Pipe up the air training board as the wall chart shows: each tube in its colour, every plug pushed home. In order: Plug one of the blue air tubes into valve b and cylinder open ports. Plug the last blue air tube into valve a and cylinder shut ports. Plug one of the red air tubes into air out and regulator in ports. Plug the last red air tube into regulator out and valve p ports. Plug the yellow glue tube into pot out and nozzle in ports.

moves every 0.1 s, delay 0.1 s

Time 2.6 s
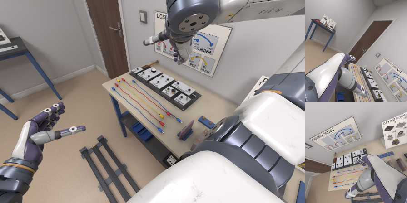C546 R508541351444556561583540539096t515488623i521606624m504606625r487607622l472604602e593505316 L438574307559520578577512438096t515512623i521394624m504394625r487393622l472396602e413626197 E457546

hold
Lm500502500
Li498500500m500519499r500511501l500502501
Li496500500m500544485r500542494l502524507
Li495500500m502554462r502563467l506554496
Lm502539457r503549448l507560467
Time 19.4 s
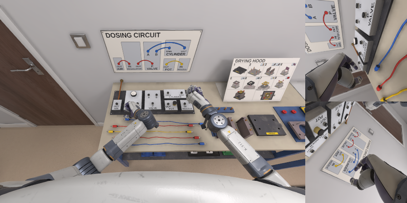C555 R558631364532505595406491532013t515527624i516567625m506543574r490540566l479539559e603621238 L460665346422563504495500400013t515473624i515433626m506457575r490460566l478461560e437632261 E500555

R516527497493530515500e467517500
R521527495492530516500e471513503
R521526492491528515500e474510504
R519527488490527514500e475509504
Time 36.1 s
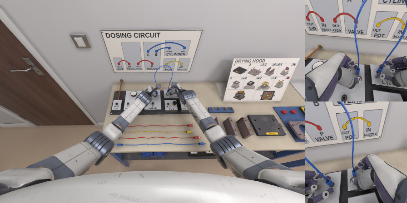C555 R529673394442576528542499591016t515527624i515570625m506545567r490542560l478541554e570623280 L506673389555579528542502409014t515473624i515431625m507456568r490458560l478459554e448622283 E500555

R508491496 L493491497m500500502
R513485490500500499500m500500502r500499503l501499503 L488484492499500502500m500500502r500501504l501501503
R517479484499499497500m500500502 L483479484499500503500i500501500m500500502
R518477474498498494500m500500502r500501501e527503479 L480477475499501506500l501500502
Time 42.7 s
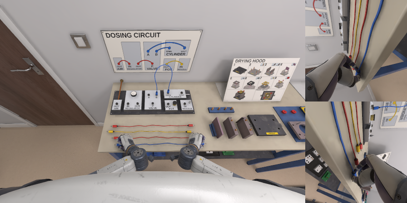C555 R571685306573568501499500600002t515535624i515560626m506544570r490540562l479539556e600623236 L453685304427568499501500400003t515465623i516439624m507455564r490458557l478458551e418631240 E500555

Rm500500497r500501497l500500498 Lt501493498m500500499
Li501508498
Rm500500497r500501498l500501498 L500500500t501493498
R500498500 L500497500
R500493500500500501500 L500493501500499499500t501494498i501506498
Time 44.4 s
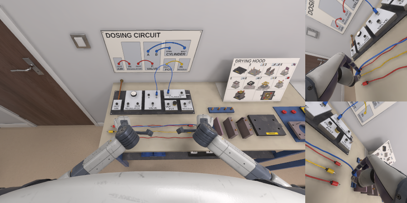C555 R567661327526596504521490597003t515534624i516560626m507544566r490542559l479541553e608618242 L461661323474597503519508402003t515465624i516439625m507456566r490458559l479459554e416630245 E500555

R498486544504506519500 L514487542503494482500e515502521
R498488545504506518500t501507498i501492498 L514488543503494482500e516502522
R497490547504507518500i501493498 L515489545503494481500t501495499i500505499e518501523
R496492547504507518500t501508498i501491497 L516492545503494482500t501494499i501507498r500500499e519500522
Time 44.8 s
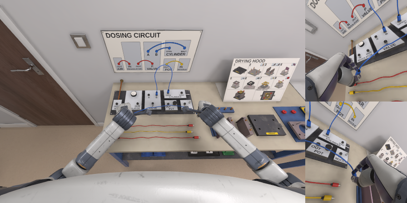C555 R565656346501600508532492594003t515534624i516560626m507544566r490542559l479541553e604619252 L468656341501600506529505405003t515465624i516439625m507456566r490458559l479459554e423631255 E500555

R495493546504507518500t501509498i502490497m500500499r500500499l500500499 L517493544504494482500t501493498m500499498r499500498l500499499e520499522
R494494546504507518500t501510497i502489497m500500498r500500498 L518494544504494482500t501492498i501509497l500499498e513495526
R493496543504508518500t501512496i502489496m500500497l500501498 L518496541503494482500t501491497i501509497m500499498r500499498e505492528
R492497539505508518500i502487496r500501498 L519497539503494482500i501510497e500490528
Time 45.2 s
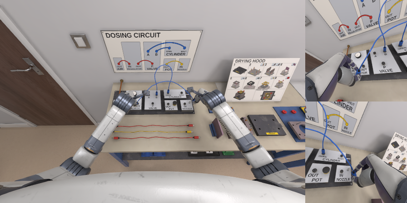C555 R563654363479597513542497591003t515534625i516559626m507545565r490542558l479541553e599620260 L475653358523597511537501407002t515465624i516440625m507456565r490458558l478459552e428630263 E500555

R491499534505508518500t501512496 L520499534504493482500t501490497m500500499l500500499e501492523
R491500529505507517500 L520501529505493482500r500500499e500492518
R491504527506507515500 L520505527505494484500e499492516
R492509528507506514500 L517510528506495486500e503493514
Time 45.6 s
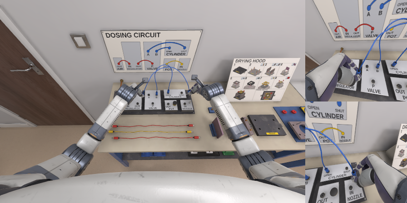C555 R558653380454586524552504585002t515535624i516559626m507544563r490543556l478542551e589622268 L486652374548585520546494412002t515465624i516440625m507455563r490457556l478458551e429625275 E500555

R492517529508505511500 L514517529508496489500e505494514
R495522528509503507500 L511523529509497492500e508495512
R497524522508502503500 L506525523508498496500
R500521516506501501500 L503522515506500498500
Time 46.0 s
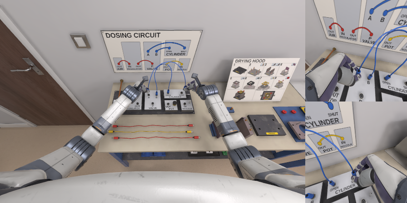C555 R554658391445576534556504582002t515535624i516559626m507544563r490543556l478542551e583623272 L491658386558576530550496413002t515465624i516440625m507455563r490457556l478458551e431623279 E500555

R501515508 L501516506503500500500
R500508503502500500500 L500510502
R499504500t502510497i501489496m500501499 Lt500492497i501509497
Rt502507498i501493497 Lt500496499i501505499
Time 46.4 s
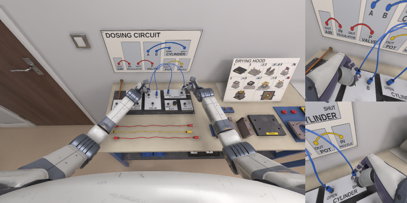C555 R554664396444573539557500582002t515535624i516559626m507544563r490543556l478542551e580623275 L492664390559573534550499414002t515465624i516440625m507455563r490457556l478458551e435623281 E500555

Rt501506499i500494498m500500502r500499501l500499501 Lt500497499i501504499m500500501r500500501l501500501
Rr500499502l500499502 Lm500500502r500501502l501501502
Rm500499503r500499502 Lm500500503r500501502
Ri501493498r500500502 Lr500501502l500501502
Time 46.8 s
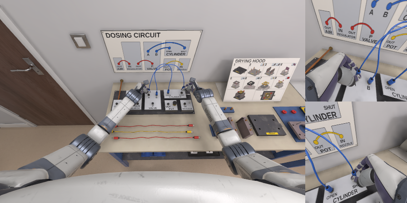C555 R554665396444573539557500582003t515534625i515560626m507545565r490542558l478541553e580623275 L492665390559573534550500414003t515466624i516440625m507455565r490458558l479459552e435623281 E500555

hold
hold
R500505499 L498505499502500498500
R500509499501500500500 L497509499504500496500
R499510499 L498510498504500496500
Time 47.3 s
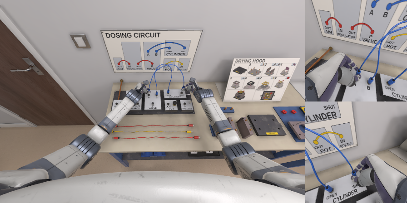C555 R554666395444573539557500582003t515534625i515560626m507544566r490542559l478541553e580623275 L492665390560572535550500414003t515466624i516440625m507455566r490459559l478460554e435623280 E500555

R499508499501500500500 L499507499
R500507500 L500506500
R500506500 L500505500
L500503500
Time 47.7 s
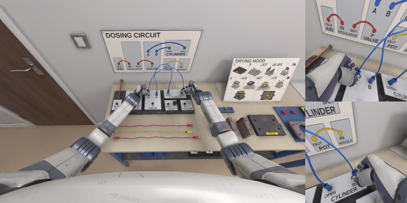C555 R554669395444573540557499582003t515534625i515560626m507544566r490542559l478541553e579624274 L491669390562569537550501414003t515466624i516440625m507455566r490459559l478460554e436624278 E500555

hold
hold
hold
Lt500495499
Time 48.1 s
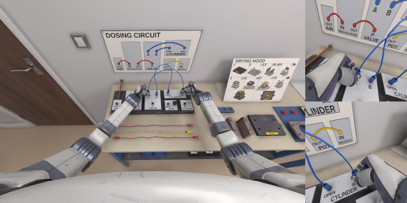C555 R554670395444572540557499582003t515534625i516560626m507544566r490542559l478541553e579624275 L491669390562569537550501414003t515466624i516440625m507455566r490459559l478460554e436625278 E500555

Lt500494498i500506498
R500501500 Lt501493498i501507498m500500499r500499499l501499499
Rt500508498i501492498m500500501l501499501 Lt501489497i501511497
R500502500t500513496i502486496 L500502500t502479492i503520492
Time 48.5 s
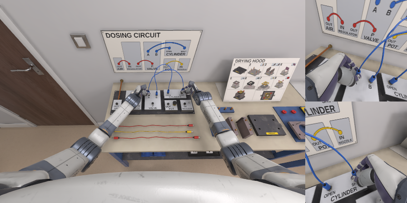C555 R554670395444572540557499582003t515534625i516560626m507544566r490542559l478541553e579624275 L491669390562569537550501414003t516465624i516440625m507455566r490458559l479459553e436625278 E500555

R500503500t501517493i503482493m500500499r500500499l500500499 L500504500t503471487i505528486m500500499r499500499l500500499
R500504500t502519493i504480492m500501498r500501498l500501498 L500505500t503469485i506531484m500500498r499500498
R500505500t502523491i504477490m500500497 L501505499t504467484i507532483l500499499
R499506499t502526489i504475488m500500498r499501498l500501499 L501506499r500499499l500499499
